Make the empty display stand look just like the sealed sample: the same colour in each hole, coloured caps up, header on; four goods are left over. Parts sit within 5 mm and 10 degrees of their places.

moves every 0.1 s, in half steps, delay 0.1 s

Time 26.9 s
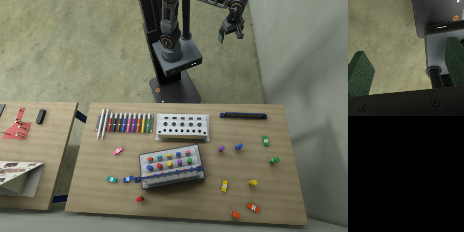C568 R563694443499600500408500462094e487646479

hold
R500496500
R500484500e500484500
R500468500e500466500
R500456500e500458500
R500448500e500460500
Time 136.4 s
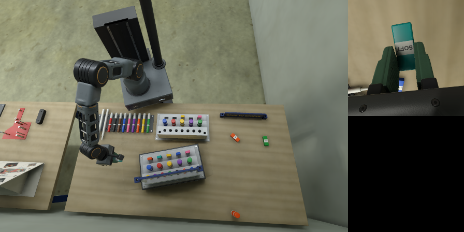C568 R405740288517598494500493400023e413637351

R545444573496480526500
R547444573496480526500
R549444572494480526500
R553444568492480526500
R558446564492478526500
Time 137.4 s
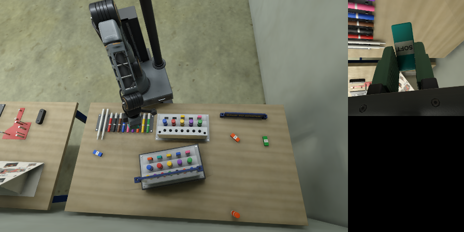C568 R435710325473593477544490411023e426618403

R555458548490480523500
R544468537493486518500
R530478524493490512500
R515488511
R506496502500498502500
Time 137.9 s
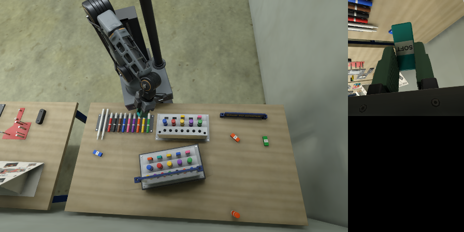C568 R446701335462585464558491419023e418620411

hold
R500500500
B499500500
B491500500
B476500500
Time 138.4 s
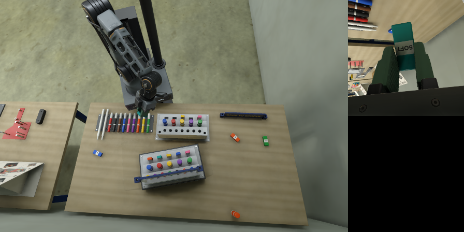C568 R447701335462585464558492419023e418620411

B461500500
B452500500
B450500500
B454500500
B465500500
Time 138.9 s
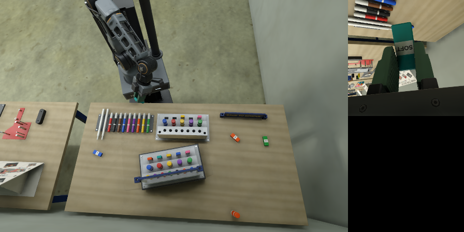C568 R440701358462585464558492419023e412620431

B481500500
hold
hold
hold
hold
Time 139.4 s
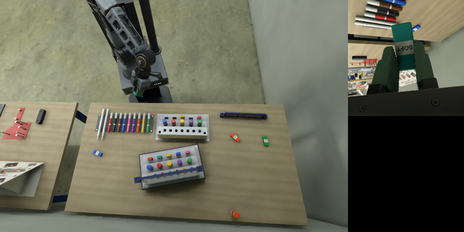C568 R439701364462585464558492419023e410620441

hold
R502502498500498500500
R516516495496492504500
R533532488491484509500
R547544483489476513500
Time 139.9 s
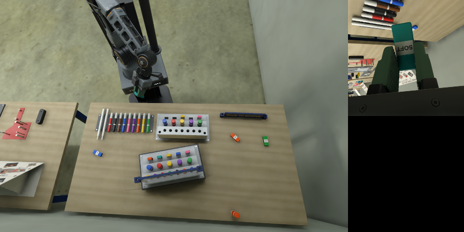C568 R441704364462584461562491422023e411619439

R555552482487472513500
R557554482485470511500
R559556482485468511500
R559556484485468513500
R557556486487468513500
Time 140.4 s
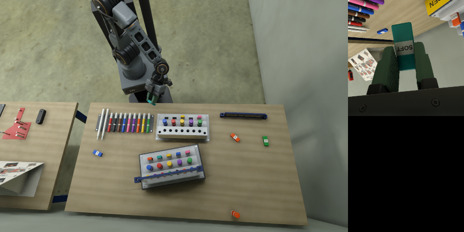C568 R456718359465572440581492442023e426619424

R557556488487468511500
R555556490485468509500
R555556490485468509500
R555556488485466511500
R555556490485466511500
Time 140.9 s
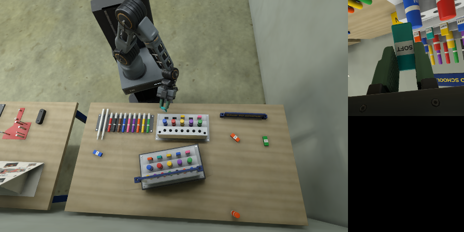C568 R471734356479560423595496470023e448626413

R551556492487468509500
R543554493489474507500
R534550494490478505500
R520542497494486502500
R506534498
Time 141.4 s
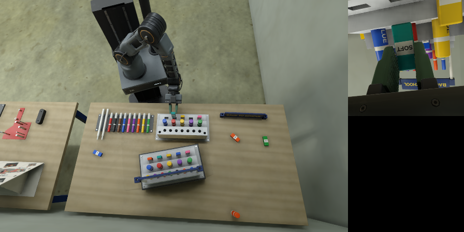C568 R483748354495550414600501495023e468639406

R500518500
R498506500
hold
hold
R500504500
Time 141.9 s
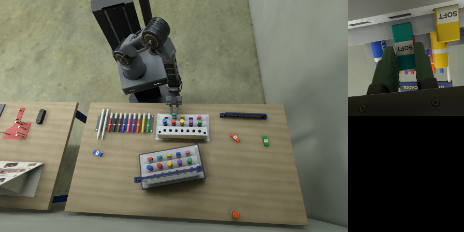C568 R483752354496550414600501496023e471643404

R500510500
R500516500
R500520500
R500522500
R500522500
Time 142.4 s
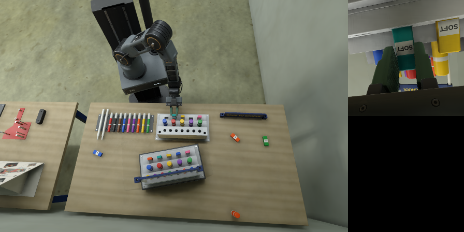C568 R483756354496550414600501496023e474646403

R500518500
R500510500
hold
hold
R500500500500500500511
hold
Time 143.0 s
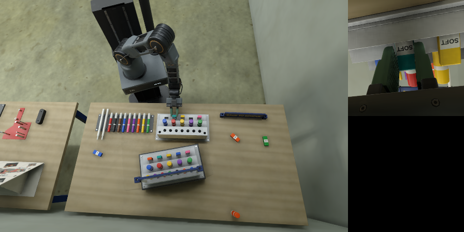C568 R483759354496550414600501496023e476650402

hold
hold
hold
hold
R498478504
R495456510
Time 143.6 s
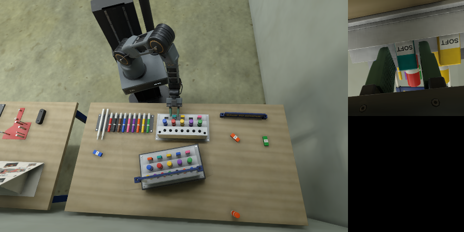C568 R483759354496550414600501496034e476650402

R501446510500498500500
R518448507500496500500
R548458503502488500500
R576468499502480500516
R595476495500476500500
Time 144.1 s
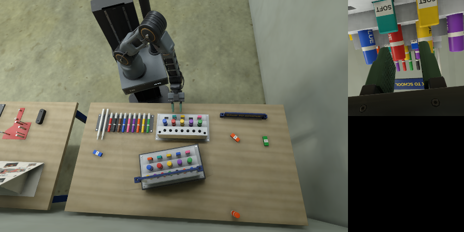C568 R490746356502551414600501503034e468639408

R605482491500474500500
R609490490502474500500
R609494490502472500500
R609500486504470500500
R608506481504470500500
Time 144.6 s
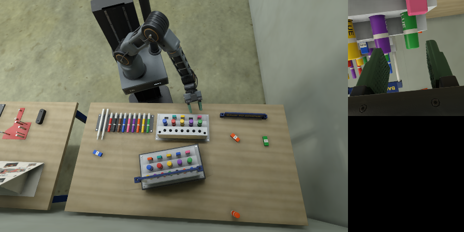C568 R519742353522552418596501527050e471641409

R602516471504472502500
R595524461504472502500
R590530452504472500500
R586536448504474500500
R582540444504474500500
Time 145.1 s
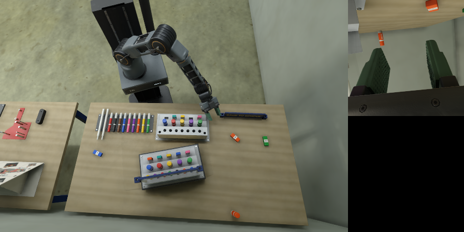C568 R546748344542556428586501551050e478651403

R578540443504472500500
R570538447504474500500
R557536452504480500500
R541530465502488500500
R524522476
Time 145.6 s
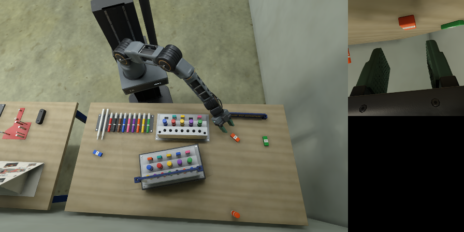C568 R565758330555558440573500568050e484670392

R511512487
hold
hold
hold
R513512489
R523522480498500498500
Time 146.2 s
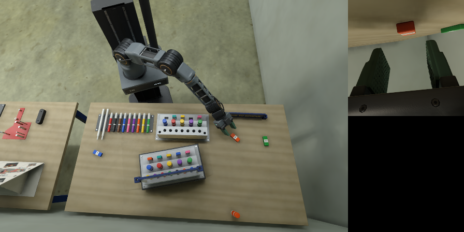C568 R568760328556558441573500569050e485676390

R526526476
R524522478500500500485
R517518483
R511512489
hold
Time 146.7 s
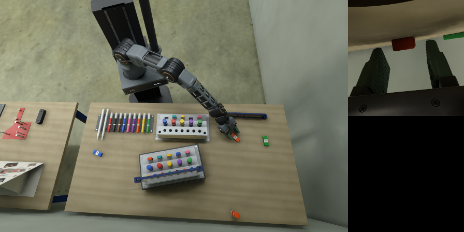C568 R574767322556558441573500569050e486689388

hold
hold
R500500500500500500465
hold
hold
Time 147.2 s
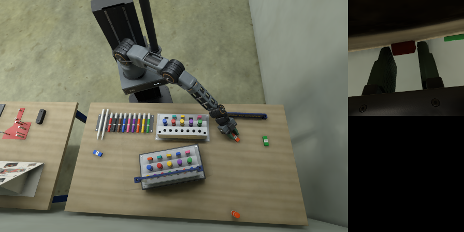C568 R574767321556558441573500569026e486691388

hold
hold
hold
R498474500502502498500
R494452500506506496500
R486452503515510493500
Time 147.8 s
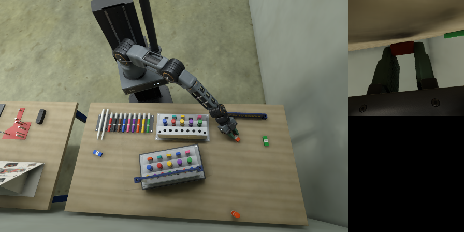C568 R574763321556558441574498568023e486689388

R480470505521514491500
R476476506523518488500
R473476508525520486500
R471474510527522486500
R471474508527522486500
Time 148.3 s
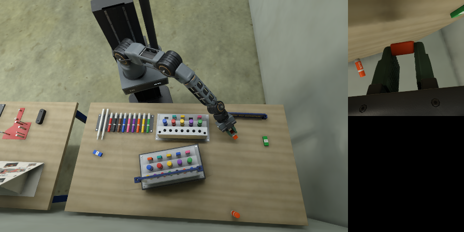C568 R568755323553564444582477553023e483676388

R469474508527522486500
R469476510527522486500
R469476512525522484500
R471476512525522484500
R471478512525522484500
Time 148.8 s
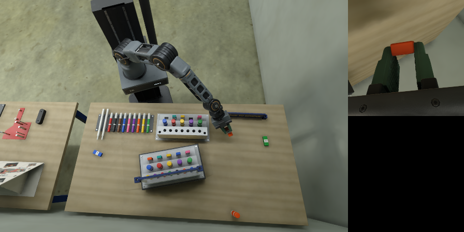C568 R560748326552569450585455526023e479664389

R469478510525522484500
R469478510523522484500
R469478512523522484500
R469480514523522482500
R469480512523522482500
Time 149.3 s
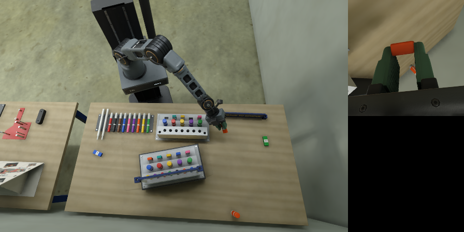C568 R552741329553572455579439496023e473654390

R469482510523524484500
R469482512523524484500
R471482512521524481500
R469482510521524481500
R469484510519524481500
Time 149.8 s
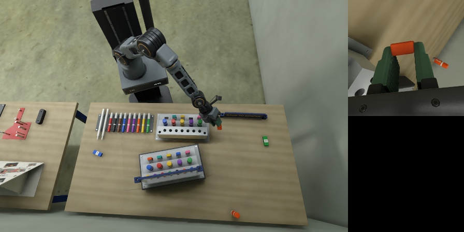C568 R544736331556572458563431465023e466645392

R469486512519524481500
R471486514519526481500
R471486512517526481500
R469486512517526483500
R469486512519528483500
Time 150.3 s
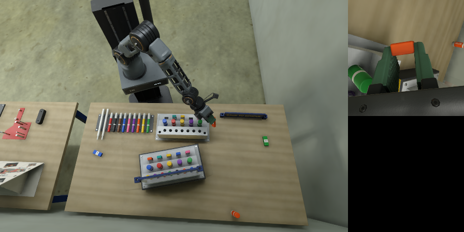C568 R535732335558569457539430440023e460639395

R471486512517528481500
R469486512517526481500
R469488512517526483500
R469490512517528483500
R471490514515530483500
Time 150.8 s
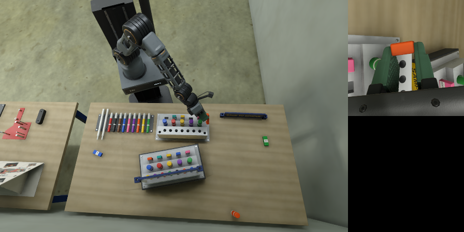C568 R527728338558567454509438422023e454633399

R469490514515530483500
R467494516515528483500
R465498514515528483500
R465500514515530485500
R465502516515532485500
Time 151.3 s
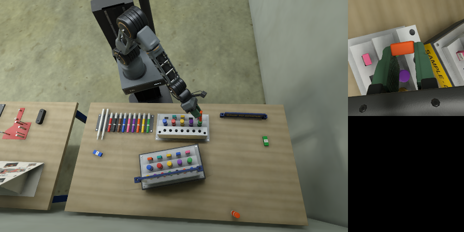C568 R518726342555565447476452416023e450629403

R463502517513532485500
R461504517513530487500
R461506517513530487500
R461506517513532487500
R459508519513534489500
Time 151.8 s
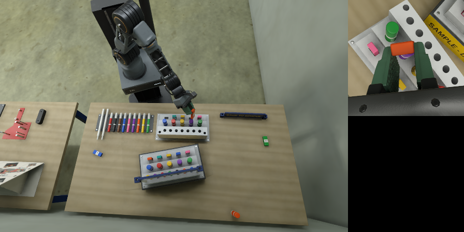C568 R507727347547565440446468422023e446626407

R457510519513534491500
R457510517513534491500
R457512517513534491500
R455514517511534491500
R455514515511534491500
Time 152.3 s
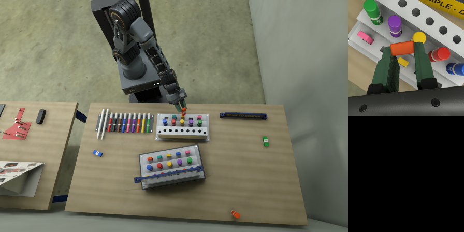C568 R495730351532569435421482441023e443624411

R453516513513534493500
R453518511513534493500
R453522509510534495500
R455524507510534495500
R456528505512536495500
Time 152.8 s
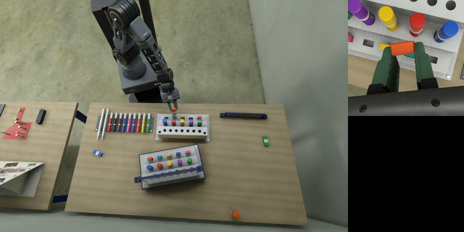C568 R483735355516574435405493469023e442623412

R458532501512536497500
R462540501512534497500
R466548502512532497500
R474550502510524499500
R482548503508516499500
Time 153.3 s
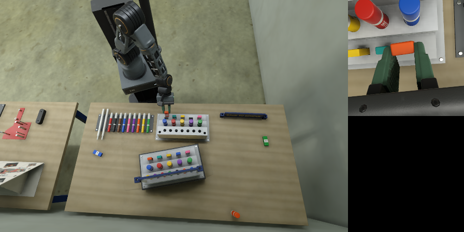C568 R472746355499581441400498500023e447626407

R492538501
R498524500500502500500
R500510502
hold
R500500500
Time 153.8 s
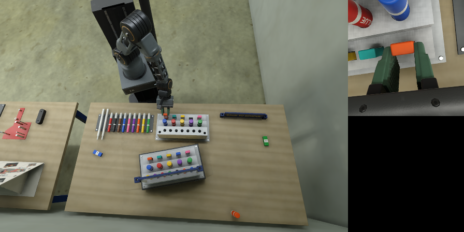C568 R470753356496582443400498505023e453631401

hold
hold
R500504500
R500510500
R500516500
R500520500
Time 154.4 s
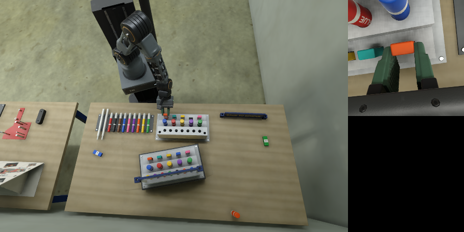C568 R470754356496582443400498505023e453632400

R500522502
R500532502
R500536500508500501500
R500538498
hold
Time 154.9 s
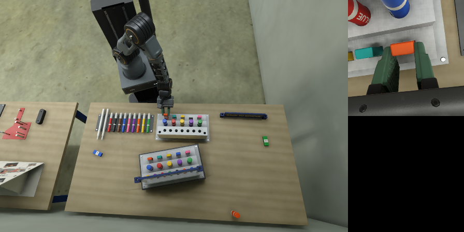C568 R471756356496579439400499506023e457634399

R498534494
R498534494
hold
R498532494
R499520492
R499508492
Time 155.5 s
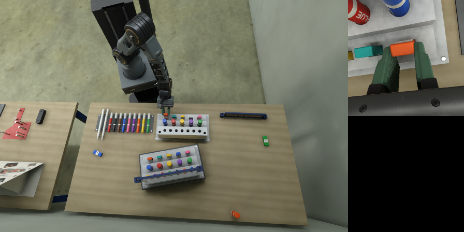C568 R471756356496580440400499506023e457634399

R498506494
hold
hold
R498502498508500501500
R498498498512498499500
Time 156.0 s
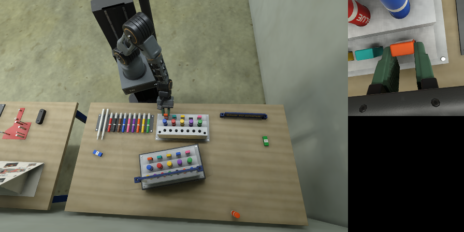C568 R471756356496582443400499505023e455633399

R498494500512498499500
R500492502508498499500
hold
hold
hold
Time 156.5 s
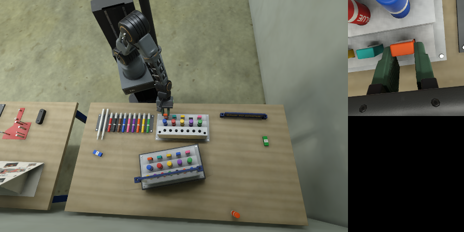C568 R470754356498586450400500504023e451631400

hold
R500502502
R500510502
R500518500
hold
R500504500
hold
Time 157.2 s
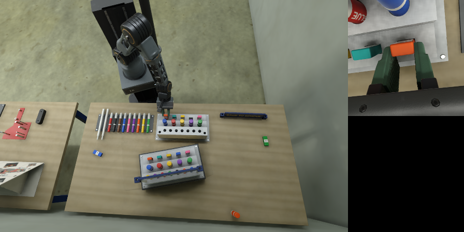C568 R470757356498586450400499504023e453633398

hold
R500510500
R500520500
R500518500
R500510500
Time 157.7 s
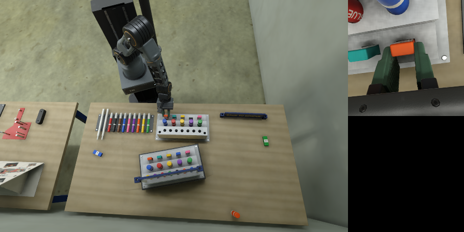C568 R470760356498586450400499504023e455634397

hold
hold
R498500500502500500511
hold
hold
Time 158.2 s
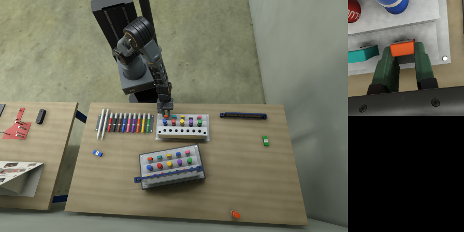C568 R470760356498587450400500504023e455635396

hold
hold
hold
R500484502
R500466504
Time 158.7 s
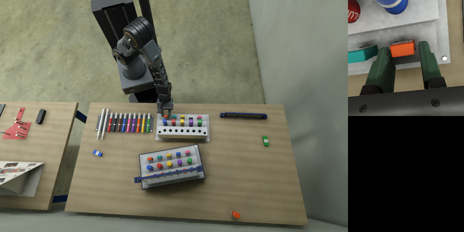C568 R470760356498587450400499504034e455635396

R500452506502498500500
R500448506504494498500
R496460502506488494500
R488476495511480493516
R481488487515474493500
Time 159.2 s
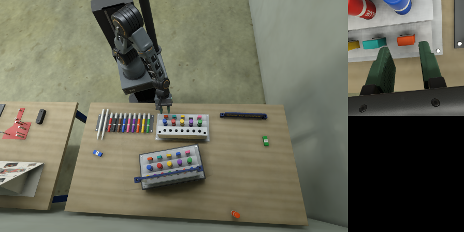C568 R470748357503589454400502497034e445627404

R473494482517472493500
R473498486512478497500
R476500492508486499500
R478502496508490501500
R478502494506490500500
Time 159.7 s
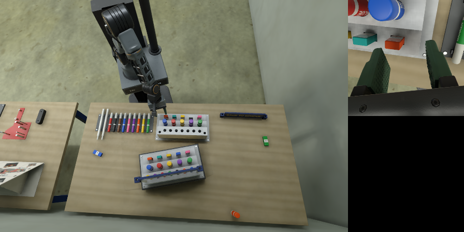C568 R463747354515593466403508478050e436625403

R481502491506490500500
R477504490508488503500
R451508481514482505500
R428512467517476509500
R415516454519472513500
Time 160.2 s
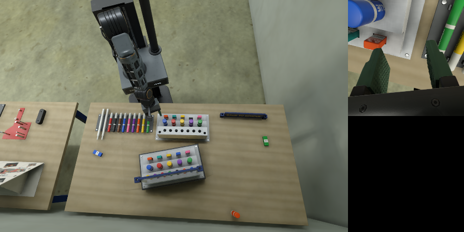C568 R454748350517596478407508465050e432625399

R415516450519472515500
R413514448519474517500
R414512446519474519500
R416510444519474521500
R418508442519476521500
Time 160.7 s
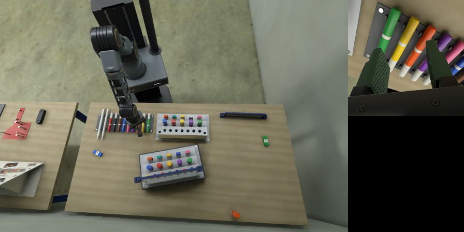C568 R430752336506600499418504443050e424631386

R420508442518478523500
R422506442518478525500
R424506445518476525500
R426506445518476523500
R426506443516478525500
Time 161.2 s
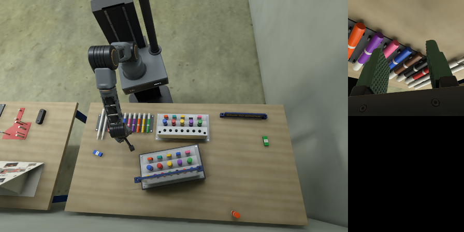C568 R408754321482597516432500427050e419642372

R428504443516478525500
R432504443516478525500
R432504443516478525500
R434504443516478525500
R438504444516480527500
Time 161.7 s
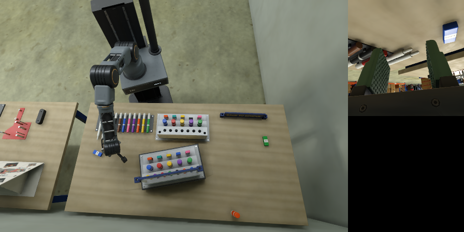C568 R388755305457587525448499414050e415658361

R445504450514482525500
R453508461513484519500
R461516479507488513500
R470526494504494506500
R484518499502496502500
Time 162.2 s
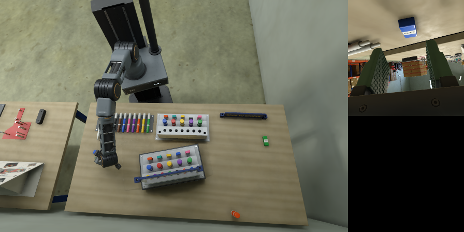C568 R374758296439575527460501408050e412674354

R496508500
hold
hold
hold
hold
R486518505
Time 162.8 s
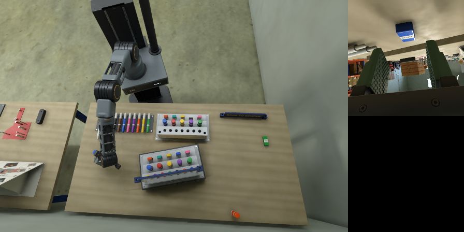C568 R373759296438574527461501408050e412676353

R469536512500500502500
R467538514
R475530510
R486516505
hold
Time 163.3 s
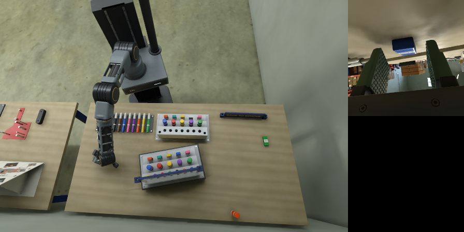C568 R366767298438574527461501408050e408680353

hold
R502500500500500500460
R502500500500500500460
R500500500500500500460
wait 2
R500500500500500500460
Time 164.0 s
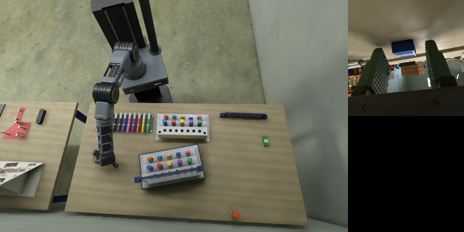C568 R366767298438574527461501408044e408680353

R500500500500500500465
hold
hold
hold
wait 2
R506476502498500498500
